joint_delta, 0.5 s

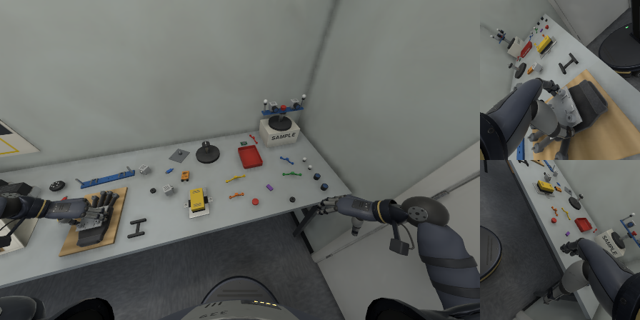R joints -22 38 26 127 72 -84 -41, 340 -330 142, 0 0 -100, 64 77 0, 96, tips 15 -12 123, 21 106 124, 4 106 125, -13 107 122, -28 104 102. L joints 44 77 -82 51 148 -69 -128, 379 596 54, 10 1 -99, -27 96 -2, 81, tips 15 1 124, 24 -95 125, 6 -95 125, -10 -43 56, -22 -42 51. Torso joints 799. Base. Head 0 48. Camera 129 0 689, 67 0 -74, 0 -100 0

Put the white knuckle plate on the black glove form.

L490486501484505502490485t501480501i499511501m500509500r500501500l501500500 B500500500
